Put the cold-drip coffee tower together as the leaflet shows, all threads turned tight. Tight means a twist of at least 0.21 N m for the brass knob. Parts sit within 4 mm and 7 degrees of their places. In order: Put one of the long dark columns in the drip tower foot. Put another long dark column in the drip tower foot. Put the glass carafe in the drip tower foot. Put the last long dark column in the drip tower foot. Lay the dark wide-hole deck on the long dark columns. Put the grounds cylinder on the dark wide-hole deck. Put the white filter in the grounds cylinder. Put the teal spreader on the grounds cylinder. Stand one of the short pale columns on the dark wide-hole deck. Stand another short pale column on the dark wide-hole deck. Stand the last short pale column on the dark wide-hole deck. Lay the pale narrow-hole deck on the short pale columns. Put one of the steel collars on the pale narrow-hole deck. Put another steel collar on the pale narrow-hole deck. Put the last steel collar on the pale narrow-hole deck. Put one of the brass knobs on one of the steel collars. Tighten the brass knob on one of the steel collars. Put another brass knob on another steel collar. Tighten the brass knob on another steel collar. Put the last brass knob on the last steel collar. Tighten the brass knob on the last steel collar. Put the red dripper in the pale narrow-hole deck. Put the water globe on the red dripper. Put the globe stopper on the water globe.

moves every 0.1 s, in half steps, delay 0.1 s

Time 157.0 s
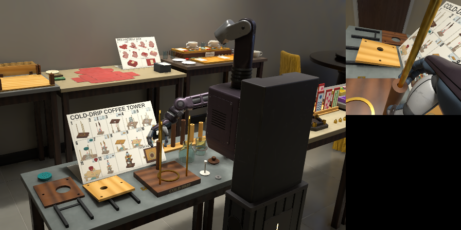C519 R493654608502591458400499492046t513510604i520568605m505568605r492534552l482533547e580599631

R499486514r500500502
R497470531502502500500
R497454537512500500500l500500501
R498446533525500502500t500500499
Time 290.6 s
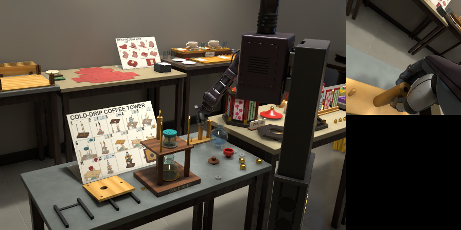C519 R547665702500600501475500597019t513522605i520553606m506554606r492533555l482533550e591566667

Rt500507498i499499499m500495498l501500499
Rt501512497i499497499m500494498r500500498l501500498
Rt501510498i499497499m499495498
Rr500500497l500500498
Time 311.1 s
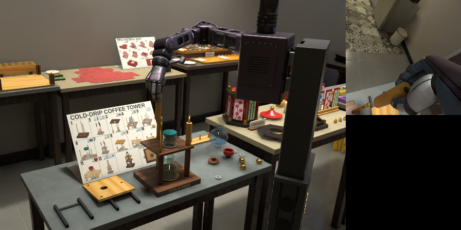C519 R494590571499600501473501404017t512523604i520552605m505551605r492533551l483532546e538537645

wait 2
R502500498
R506500501
R511500502
R513500504
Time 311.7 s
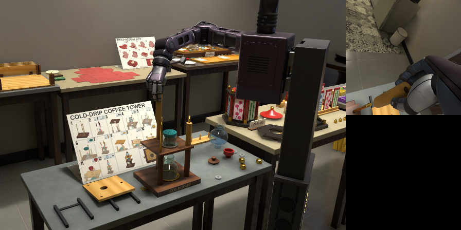C519 R495590572499600501473501404017t512523604i520552605m505551605r492533551l483532546e539537646

R513500502
R513500502
R511502502
R506504501
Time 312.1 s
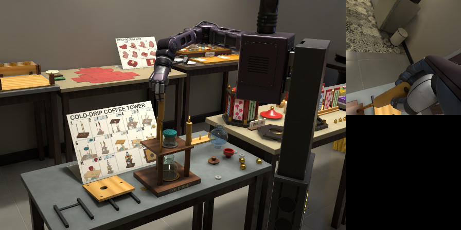C519 R497590573499600501473500404017t512523604i520552605m505551605r492533551l483532546e541537648

R504506499
R502508498
R502510498
R501510496
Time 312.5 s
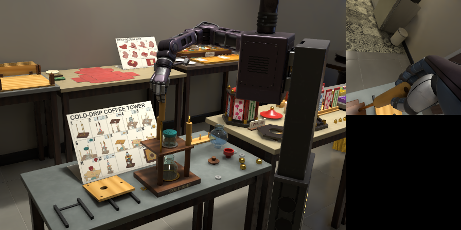C519 R497592573499600501473500404017t512523604i520552605m505551605r492533551l483532546e541538648

R501510496
R502508498
R502510498
R502510498
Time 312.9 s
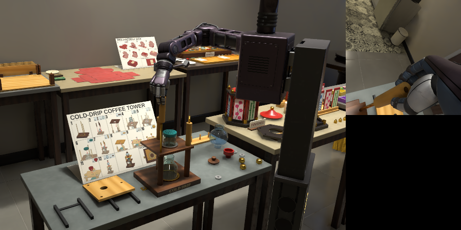C519 R497594573500600501473501404017t512523604i520552605m505551605r492533551l483532546e541540648

R499512496
R499510496
R502508498
R502504498
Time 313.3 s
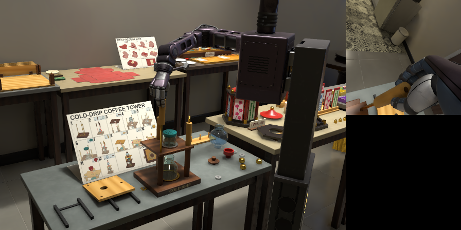C519 R497596573500600501473501404017t512523604i520552605m505551605r492533551l483532546e540541648

hold
hold
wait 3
R499498496
hold
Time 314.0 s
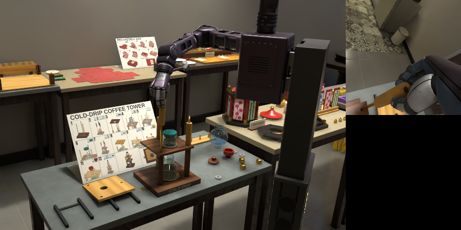C519 R497596573500600501473501404017t512523604i520552605m505551605r492533551l483532546e540541648

hold
hold
R502524498500500498500t500505499i499498499m500498499r500500505l500501504e495510495
R500550498499500496500t501509498i499495499m500496498r500501503l500501502e493524495
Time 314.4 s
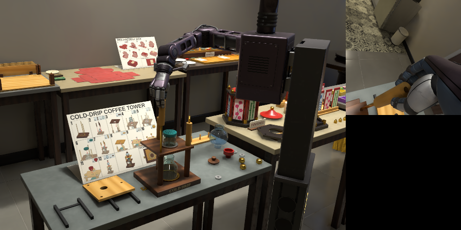C519 R497597573500600501473501404017t512522604i520552605m505552605r492533552l483532547e540542648

R500574498t501512497i499494498m500494498r500501499l500501500
R500582498l500500498
R502580498l500500498
R502574498r500500498l500500498
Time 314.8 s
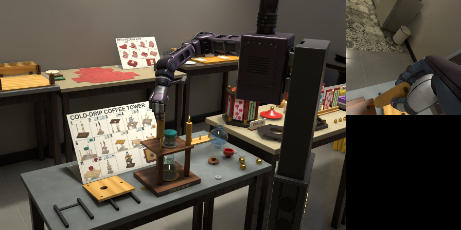C519 R497613573502600500473500404017t512523604i520552605m505551605r492534551l482533546e539551646

R504560497
R502546498r500500498l500501498
R502534498e497516492
R502526498
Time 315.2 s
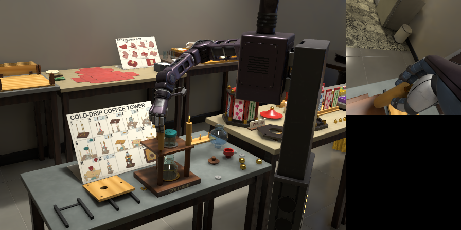C519 R497624573501600500473501404016t512523604i520552605m505551606r492534549l482534544e539557645

R504514497t502512497r499501499l500501499
hold
R502500498
Rr500501499
hold
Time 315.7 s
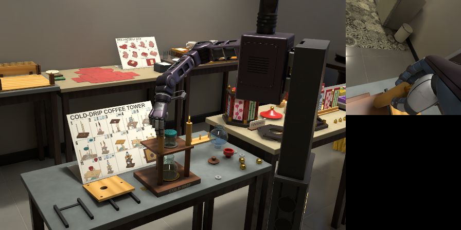C519 R497625573501600500473501404016t512523604i520552605m505551606r491536547l482535543e539558644

Rt501506499i499497499m500497499
R502498498500502500500t499500500i500499500m500499500r500499501
Rt500498500i500502500m500502500
Rt500496500i500504500m500504500
R502500498t501490500i500512500m500513499r500500502l500500501
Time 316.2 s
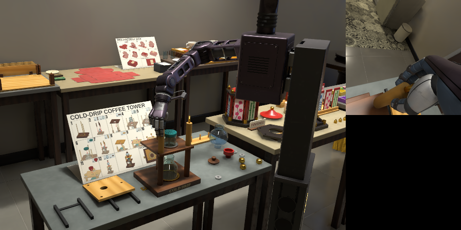C519 R497625573501600500472501404021t511520605i520554605m505554606r492535548l482535543e539558644

Rt501488500i500514500m500516499r500498502l500500503
Rt501493500m500511500r500499505l500498504
Rl500499502
Rl501499504
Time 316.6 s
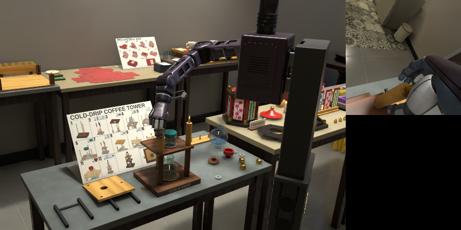C519 R497625573501600500472501404045t513510605i520568605m506568606r492533553l481534547e539558644

R502490498t500493500i500507500m500507500r500500502l501499502
R502468498l501499502
R498442502500504500500r500500502l500500501
R496418513500512498500l500500501
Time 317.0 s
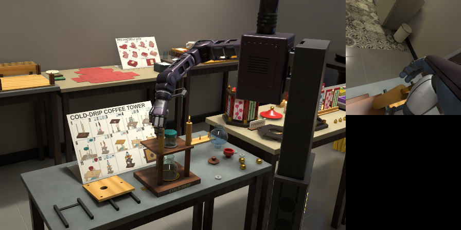C519 R497620573501600500472500404057t512504605i520574605m506575606r492533555l482533549e539555646

R492410526497522496500e519438527
R489426543497534494500
R486454557497544492500
R485488564497548492500
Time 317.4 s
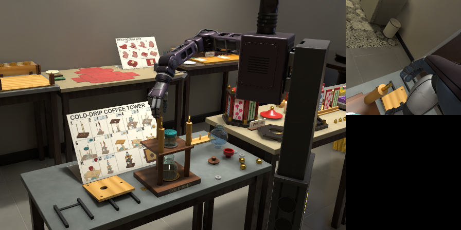C519 R495606580504600498455500411059t512504605i520575605m506575606r492533556l482533550e543546650

R486510557497544492500
R489522541497532494500
R492524524498520498500
R497514509500510500500
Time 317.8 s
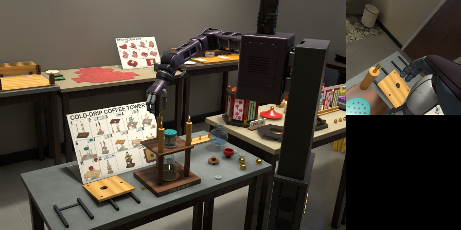C519 R493608591507600493432500427059t512504605i520575605m506575606r492533556l482533550e550545656

R500504500
hold
hold
hold
B502504500
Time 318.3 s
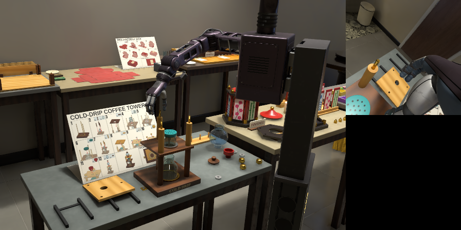C519 R492609592507600494430500428059t512504605i520575605m506575606r492533556l482533550e550545656

B507513500
B514525500
B520535500
B525545501
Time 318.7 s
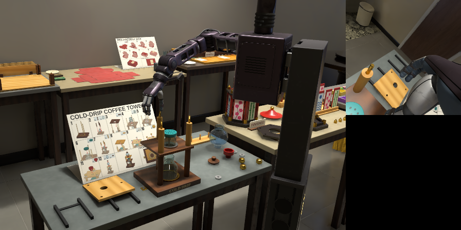C519 R487608588507600493430500428059t512504605i520575605m506575606r492533556l482533550e545545653

B530552501
B532557501
B534559500
B533559501
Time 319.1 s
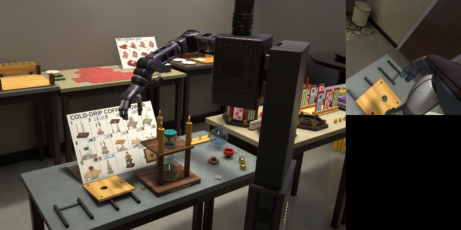C519 R463609571507600494431500428059t512504605i520575605m506575606r492533556l482533550e520545635

B532556501
B529553501
B526546500
B522538500
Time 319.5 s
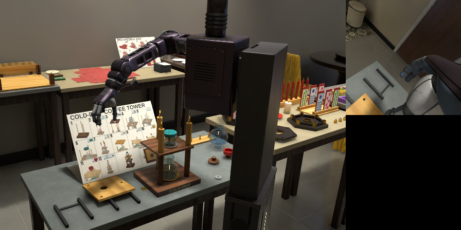C519 R443609556507600494431500428059t512504605i520575605m506575606r492533556l482533550e500545621

B516528500
B509516500
hold
hold
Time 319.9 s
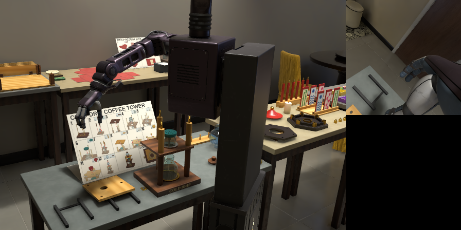C519 R435609550507600494431501428059t512504605i520575605m506575606r492533556l482533550e493545616

hold
hold
hold
hold
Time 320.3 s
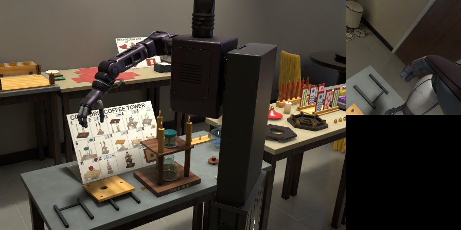C519 R436609551507600494431500428059t512504605i520575605m506575606r492533556l482533550e493545616

hold
hold
R502496500500502500500
R498502502500504500500
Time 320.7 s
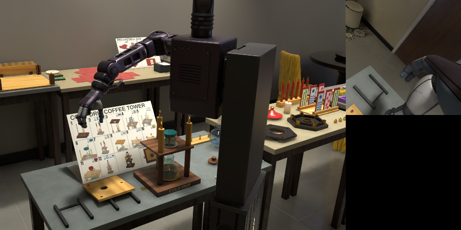C519 R436609551507600493430500428059t512504605i520575605m506575606r492533556l482533550e493545616

R497538509500508498500
R497584515500510498500
R495618517500514498500
R495628517498514498500e498572486
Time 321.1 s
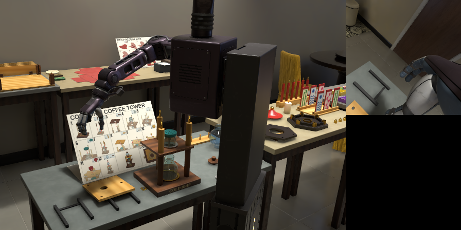C519 R435623554508599492426501433059t512504605i520575605m506575606r492533556l482533550e493554615

R497632517498514498500e496574480
R497634517500512500500e497578474
R497634515500512500500e496580466
R496632513500510500500
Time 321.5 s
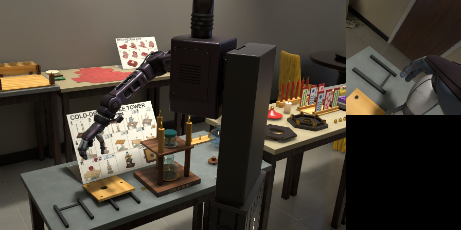C519 R434646557509599491421501439059t512504605i520575605m506575606r492533556l482533550e492565612

R497620509500508500500
R497604507
R499578504
R500558502
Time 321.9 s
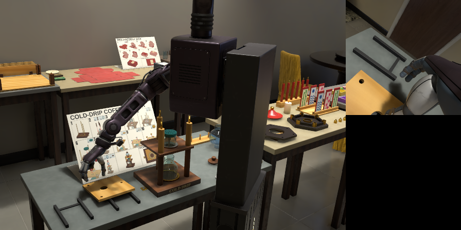C519 R434671559509599490418501443059t513504605i520575605m506575606r492533556l482533550e493585601

R500530498502502502500
R500510498
hold
R498498498500500500500
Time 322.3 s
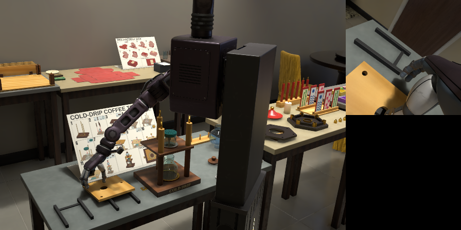C519 R434675559508599490418501443059t513504605i520575605m506575606r492533556l482533550e494588599

hold
hold
hold
R502518498
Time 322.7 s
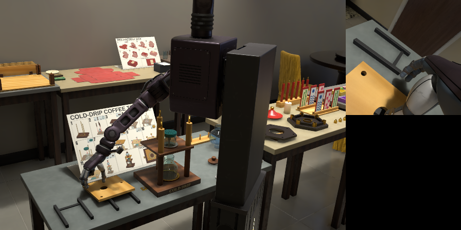C519 R433675559508599490418501443059t513504605i520575605m506575606r492533556l482533550e494589598

R499534496
R501542496
R500534498500500500500
R502520498
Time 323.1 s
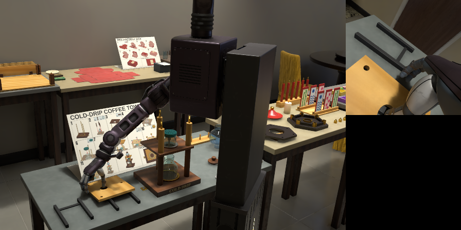C519 R433682559509599490418501443059t513504605i520575605m506575606r492533556l482533550e495594594

R502508498
hold
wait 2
Rt500505500i500495500m500495500
hold
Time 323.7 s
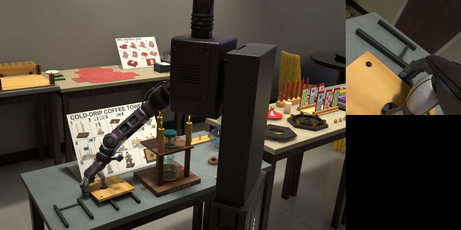C519 R434683559509599490418501443058t512504605i520574605m506575606r492533556l482533550e496596591

Ri500495500m500495500
Rt500504500i500495500m500495500
Rt500504500i500495500m500495500
Rt500504500i500495500m500494500
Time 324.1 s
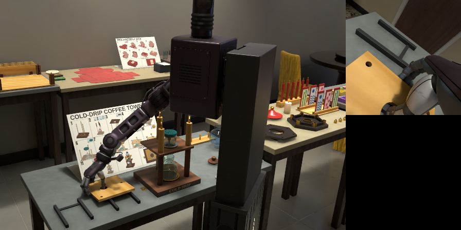C519 R434683559509599490418501443048t512508605i520568605m506569606r492533556l482533550e496596591

Rt500504500i500495500m500494500
Rt500499500i500495500m500494500
Rt501501500i500499500m500499499
Rt501510499i499496499m500496498r500500499l500500499
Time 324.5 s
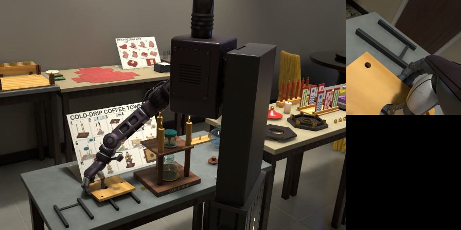C519 R433683559509599490418501443042t512509605i520563606m506563606r492533556l482533550e496596591

Rt502523496i499491498m499491497r500500497l500500498
Rt503534491i498485496m499485495l501500498
Rt503534490i498484496r500500497l501500498
Rt503536490i498483496m500483495l501500498
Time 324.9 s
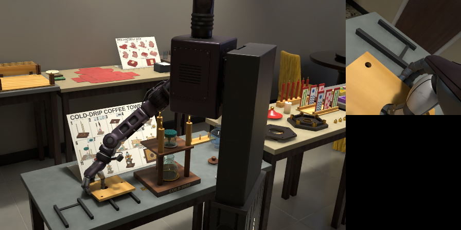C519 R434683559509599490418502443040t512510605i519563605m505563605r492533552l483533547e496596591

Rr500500498
Rr500500498l500500498
Rt503536489i499484496r500500498
hold
Rr500501498l500501498
hold
R502498500
hold
